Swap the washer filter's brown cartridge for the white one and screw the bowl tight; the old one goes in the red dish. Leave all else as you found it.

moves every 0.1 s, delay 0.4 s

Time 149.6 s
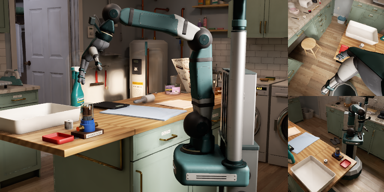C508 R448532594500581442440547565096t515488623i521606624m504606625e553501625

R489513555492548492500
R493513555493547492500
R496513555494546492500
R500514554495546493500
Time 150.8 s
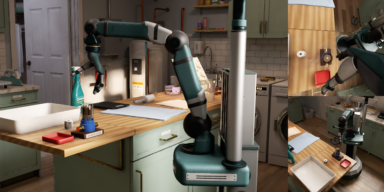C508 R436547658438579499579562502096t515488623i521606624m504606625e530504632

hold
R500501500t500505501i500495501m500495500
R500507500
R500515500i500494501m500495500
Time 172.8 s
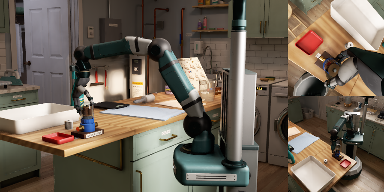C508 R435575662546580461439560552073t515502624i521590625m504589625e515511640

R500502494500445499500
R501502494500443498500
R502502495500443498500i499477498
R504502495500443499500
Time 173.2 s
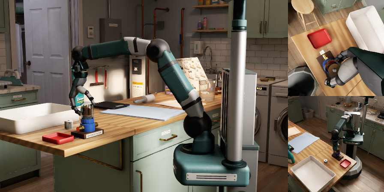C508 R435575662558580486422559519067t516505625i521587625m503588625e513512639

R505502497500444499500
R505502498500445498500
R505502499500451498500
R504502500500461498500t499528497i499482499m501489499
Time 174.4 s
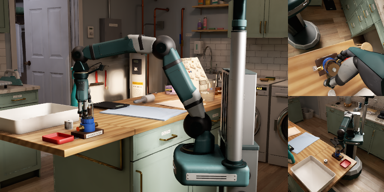C508 R436575661507580560489560421073t517502624i522590625m503590625e518509633

R499499500501512504500
R499498500501524509500
R499497501500538514500
R498497502498547518500
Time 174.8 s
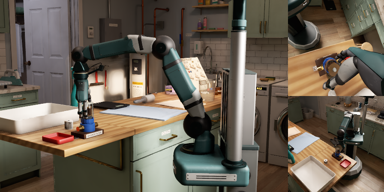C508 R436575661508580560489560421085t515497624i522597625m504596625e518509633

R498496502495551521500
R499496502492551522500
R501495503489551523500
R501496503486549523500t500505500i500494500m500495500
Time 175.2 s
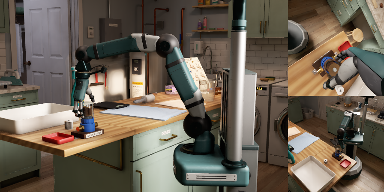C508 R436575661520582554450556434084t516497625i522596625m504596625e522507633

R502496503484546524500
R502497503485539522500i500494500m500495500
R502498502488529517500t499504500i500494500m500495500
R501499501492517510500t499504500i500494500m500495500
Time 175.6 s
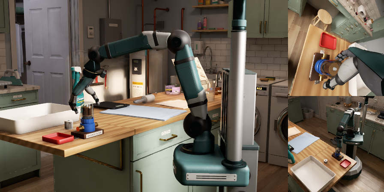C508 R436573662523594526405527486084t516497625i522596625m504596625e533503631

R501500501496508505500t500504500i500494500m500495500
Rt500504500i500494500m500495500
Rt500504500i500494500m500495500
Rt500504500i500494500m500495500
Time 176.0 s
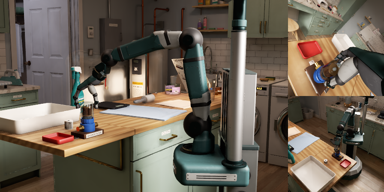C508 R436573661502600500405502532070t515503625i521588625m504589625e545501628

Rt500504500i500495500m500495500
Rt500504500i499500500m500495500
Rt500504500i500501500m500495500
Rt500504500m500501500
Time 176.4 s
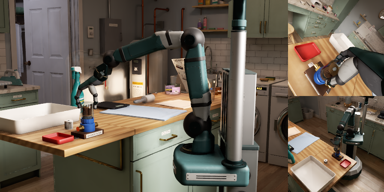C508 R436573662499600498407500536059t515508625i521581625m504583625e546501627

Rt500511499i500491499m500497499
Rt501524496i499483498m500492498
R500499500501499500500t502534492i499477495m500487497
R499499500503496499500
R499498500503495499500t502534491i499476495m500486497
R499497500502496499500
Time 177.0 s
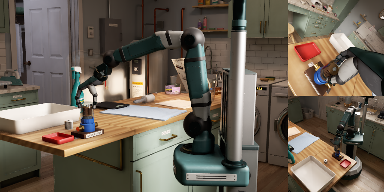C508 R436573662499600498407500536052t515513624i521579625m504580625e546501627

R499495501
R500493501499501500500
R500491501498503501500
R500487501499502501500
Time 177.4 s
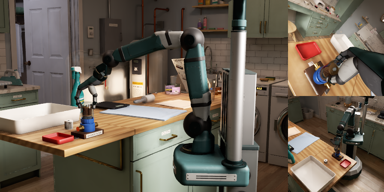C508 R436573662500600501405500531050t516513624i521578625m504578625e546501628

R500486501
R500486501
hold
hold
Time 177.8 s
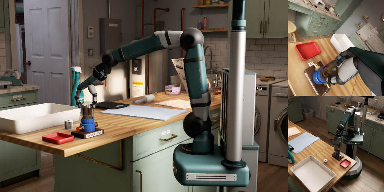C508 R436572662501600500406501533050t516513625i521577625m504578625e546501628

R501494500t501527495i499483497m501491498
R502501500499501501500t500510499i500494499m500497499
R502502501495507499500t500499500i500501500m500501500
R501502503489514496500t500497500i500503500m500503500
R501503504482524493500t501495500i500504500m500504500
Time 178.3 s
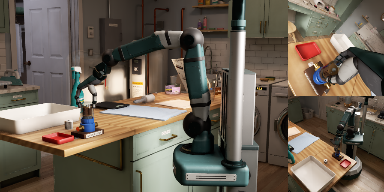C508 R436572662501600500405501533050t516513625i521577626m504578626e546501628

R501505505478533491500t500485499i500516500m500516500
R500506505476538489500t500485499i499521499m500520499
R500505505477541488500t500490500i499515499m500514499
R501504505480543487500t500498500i500503499m500503499
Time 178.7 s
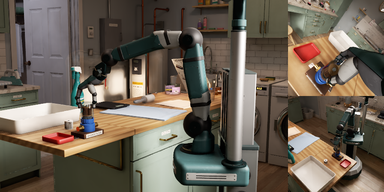C508 R436572662502599489411506545055t515510625i521580626m504581626e545501628

R502504505482543486500i500497500
R502504504485542486500
R501503503488540486500t500505500i500494500m500494500
R501502501492532488500t500505500
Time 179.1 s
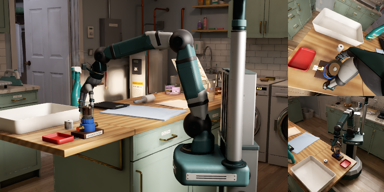C508 R436574662500590456450538578088t516496624i521599625m504599625e536503632

R501501501496522491500t500505500i500495500m500494500
R501501500498511496500t499505500i500494500m500495500
R500500500t499500500i500494500m500495500
Ri500499500m500495500
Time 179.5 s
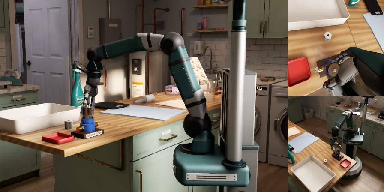C508 R436575663486581442509559580079t516500624i521594625m504594625e527505636

Rt501507500i500495500m500498500
Rt502522500i500487500m500495500
Rt503535497i499479499m501490499
R500500500500497500500t503537495i499477498m501488498
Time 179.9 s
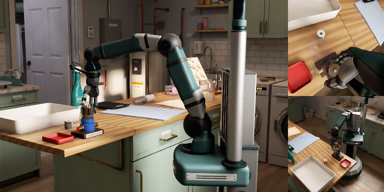C508 R436575663482580443523560576072t514502624i521589625m504589625e525506637

R498500500500485499500t503537495i499476498m501486498
R496501501500469499500t502536495
R494501500500455500500
R494501498500446500500
R494501497500441500500
R494501496500440499500
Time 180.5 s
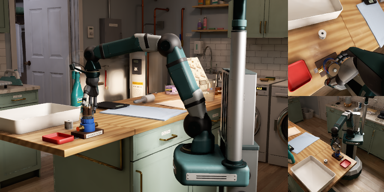C508 R436575663487580441517560578068t515505625i521588625m504589625e524507637

R496501495500440499500
R497501494500440499500
R499501493500441499500
R500502493500441499500
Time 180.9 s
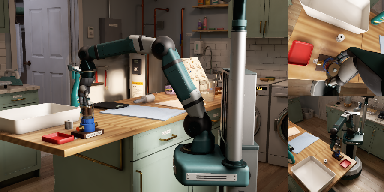C508 R436575662534580451453560565068t515505625i521588625m504589625e516511639

R502502493500440499500
R503501494500440499500
R505501495500441499500
R506501496500442499500
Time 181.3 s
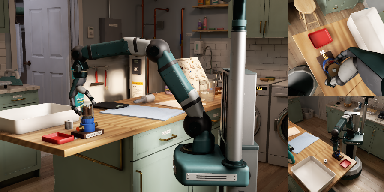C508 R435575662558580488421560516067t515506625i521588625m504588625e513512639

R506501497500449499500
R505502498500459499500t501526497i500481499m500490499
R503502500500475499500t500509500i500494500m500497500
R502501501500489499500t500499500i500501500m500501500
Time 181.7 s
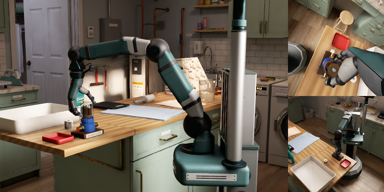C508 R436575661547580537436560452067t515506625i521588625m504588625e513511636

Rt500497500i500503500m500504500
Rt500496500i500505500m500506500
R500501500t500494500i500507500m500508500
Ri500506500m501505500
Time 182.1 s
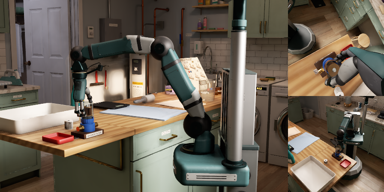C508 R436575661519580557474560425068t515505624i521588625m504588625e517509634

Ri500502500
Rt501500500
R500499500500505502500t500501500m500499500
R500499500501512505500t500501500
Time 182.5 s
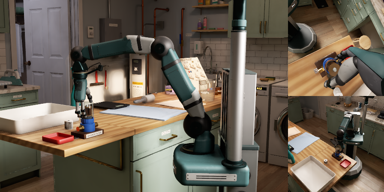C508 R436575661518580557476560424079t515500624i521594625m504594625e517509634

R500498501501523509500
R499498502500534514500
R499497502498543518500
R499496502496546521500
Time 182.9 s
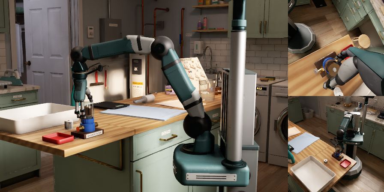C508 R436575661519580557471560425083t515498624i521596625m504596625e517509634

R500495502493547522500
R501496503490547523500
R501496503488545523500t500505500i500495500m500495500
R502496503486541523500
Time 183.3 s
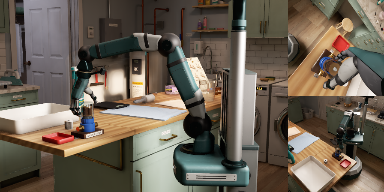C508 R436574661528585543427549452083t515498624i521596625m504596625e524506633

R503497502487534521500t500505500i500495500m500495500
R503498502490524516500t500504500i500495500m500495500
R501499501494514509500t500504500i500495500m500495500
R500500501497506504500t500504500i500495500m500495500
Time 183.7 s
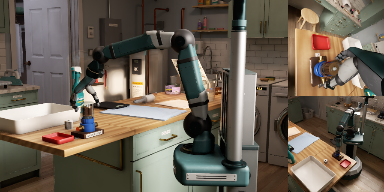C508 R436573662517598513402517506078t515500624i521594625m504593625e537502630

Rt500504500i500495500m500495500
Rt500504500i500495500m500495500
Rt500504500i500495500m500495500
Rt500504500i500495500m500495500
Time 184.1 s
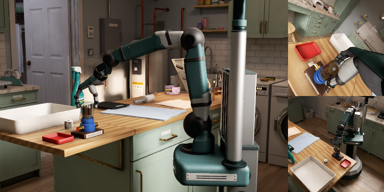C508 R436572662499600498406500535067t515505624i521587625m504587625e546501628

Rt500504500i500495500m500495500
Rt500504500i500495500m500495500
Rt500509499i500495499m500498499
Rt501523497i499487498m500494498
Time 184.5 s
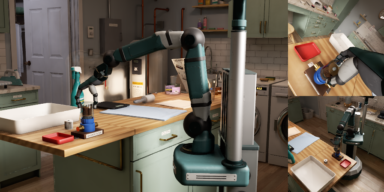C508 R436572662499600498407500536057t515510624i521582625m504581625e547501627

R500500500t502535492i499480496m500490497
R499499500502497499500i499479496m500489498
R499499500503495499500t503535491i499477495m500486497
R499498500503495499500i499476495
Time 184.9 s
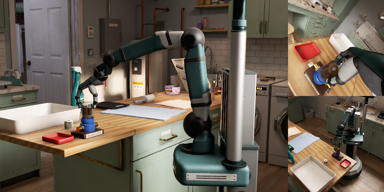C508 R436572662499600498407500536052t515512624i521579625m504579625e547501627

R499497500
R500496501499501500500
R500494501498503501500
R500492501
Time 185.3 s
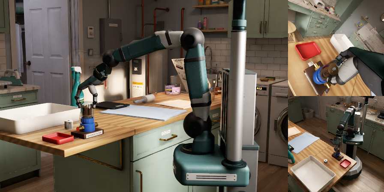C508 R436572662500600501405500532050t515514624i521578625m504579625e546501628

R500492500
R500495500
hold
hold
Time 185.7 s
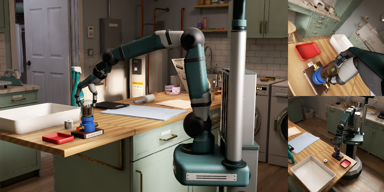C508 R436570662500600500406500533050t515514624i521578625m504578625e546501628

R500491500
R500480500
R500468500
R500462500
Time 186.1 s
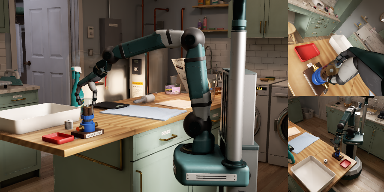C508 R436569662500600500406500533050t515514624i521578625m504578625e547501627

R501457501
R502458503500501500500
R506469514500503500500
R511486525500506500500
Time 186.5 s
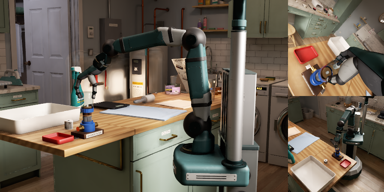C508 R436559662500600500406500533050t515514624i521578625m504578625e548501627

R515510533500508500500
R517531535500509500500
R517542535500509500500
R517544535500509500500
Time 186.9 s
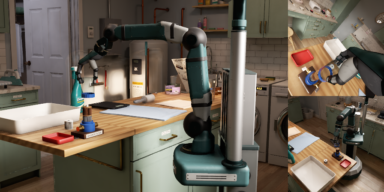C508 R438545665500600500407500536050t515514624i521578625m504578625e548501627

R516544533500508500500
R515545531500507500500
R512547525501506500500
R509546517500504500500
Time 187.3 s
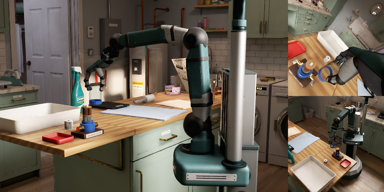C508 R445560680500600500413500549050t515514624i521578625m504578625e550501627

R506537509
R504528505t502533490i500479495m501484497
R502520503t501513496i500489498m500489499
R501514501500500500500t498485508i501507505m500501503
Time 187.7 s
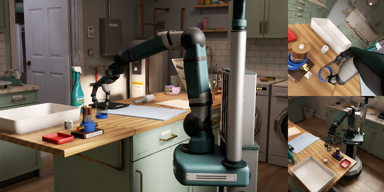C508 R449576689500600500417500556050t515514624i521578625m504578625e547501629

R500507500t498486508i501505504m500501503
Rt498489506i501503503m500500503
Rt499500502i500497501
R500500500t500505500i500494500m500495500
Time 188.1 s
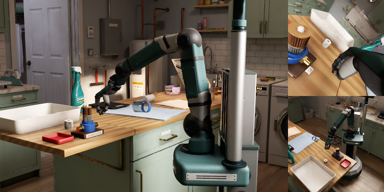C508 R451587691500600500418500557000t517546617i520556622m504560622e544501631

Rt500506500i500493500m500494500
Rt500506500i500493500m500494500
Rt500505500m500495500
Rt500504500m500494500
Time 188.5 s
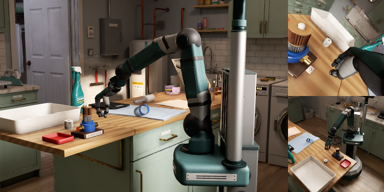C508 R451588691500600500418500557010t515535625i521559626m504561626e543501632

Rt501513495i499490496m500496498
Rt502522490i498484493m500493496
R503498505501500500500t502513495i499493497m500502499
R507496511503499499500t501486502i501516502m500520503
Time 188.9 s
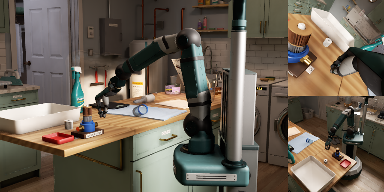C508 R451588691500600500418500557000t515541625i521552626m504554626e543501632

R513492521506498499500t501460502i502540502m499532503
R518489531509498498500t501460502i501540501m500534501
R522488539510497497500t500466499i500525498
R525488543512497497500i500511497m501514498
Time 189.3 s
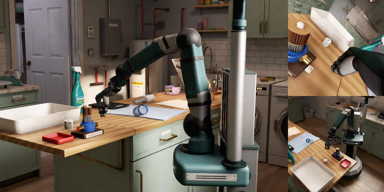C508 R451588692500600501418500557000t513545623i520552626m504553624e544501632

R526489545512497496500t501493499i500504498
R527490545513497495500
R528493546513497494500
R529495547513497494500
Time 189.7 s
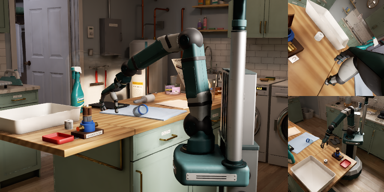C508 R459584706503599513415496553070t515504625i521590627m504588626e545501632

R528497547513497493500
R528500547513497492500
R528503547513497492500
R528504547513497491500
